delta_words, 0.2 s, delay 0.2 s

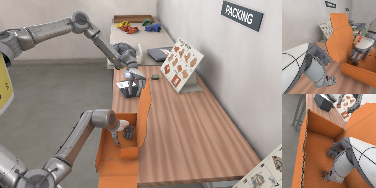R -88 738 812, 7 100 -2, 50 -2 86, 50, tips 14 20 133, 24 86 135, 7 87 135, -11 88 131. L -30 615 1054, -17 84 -51, -77 21 60, 45, tips 14 -20 134, 25 -81 135, 6 -81 136, -12 -82 132. Base. Camera 756, 0 51 86, 100 -1 0

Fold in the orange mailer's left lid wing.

R down 17 near 4 tipaway 0 open 5t499496501i501501500m500500500r500500500 L right 37 down 10 near 14 tipnear 8 ccw 8 tipleft 15 open 2t500501500i500499500m500499500r500499500 B500500500
